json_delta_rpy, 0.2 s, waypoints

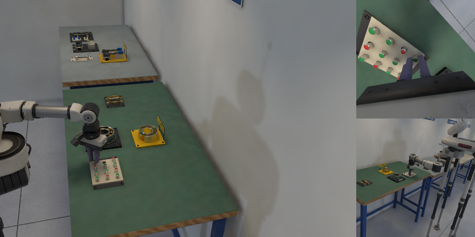R 506 281 36, 0 0 -100, -77 64 0, 18. Base. Camera 445 -876 955, 29 80 -53, 95 -30 6

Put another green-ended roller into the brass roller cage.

{"arm": {"position": {"x": -0.1, "y": -1.1, "z": -1.0}, "grip": 0.08}, "base": {"forward": -0.2, "left": 0.1, "turn_left": 0.0}}
